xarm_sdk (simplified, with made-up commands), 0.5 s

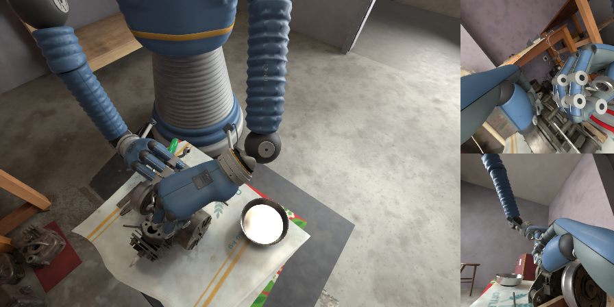R 697 12 133, 51 79 -34, 48 6 88, 0, tips 29 80 190, 38 95 201, 7 85 197, -22 93 193. L 828 -26 142, 17 -40 -90, -38 82 -44, 0, tips 37 -70 129, 34 -66 194, 10 -70 120, -18 -65 106. Camera 1040 111 722, -57 6 -82, 9 100 1
right.set_servo_cartesian([697.3, 12.2, 132.7, 111.1, -20.3, 139.4])
right.set_gripper_position(0)
right.move_thumb(29.2, 79.8, 190.3)
right.move_index(38.3, 95.3, 200.8)
right.move_middle(7.3, 84.6, 196.5)
right.move_ring(-22.0, 92.6, 192.6)
left.set_servo_cartesian([828.0, -25.5, 142.3, -153.9, -0.5, -155.5])
left.set_gripper_position(0)
left.move_thumb(36.7, -70.0, 128.8)
left.move_index(33.7, -66.0, 193.9)
left.move_middle(10.4, -69.8, 119.5)
left.move_ring(-18.5, -64.8, 106.5)

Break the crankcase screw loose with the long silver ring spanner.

right.set_servo_cartesian([692.8, 10.6, 147.2, 108.3, -17.2, 140.2])
right.set_gripper_position(22)
right.move_thumb(26.3, 59.3, 196.2)
right.move_index(37.4, 88.5, 199.4)
right.move_middle(7.3, 90.6, 198.7)
right.move_ring(-22.0, 94.0, 193.6)
left.set_servo_cartesian([824.1, -22.8, 119.6, -155.0, 0.1, -155.8])
left.move_thumb(37.2, -71.0, 128.1)
left.move_index(33.6, -63.0, 191.9)
left.move_ring(-18.5, -64.7, 106.2)
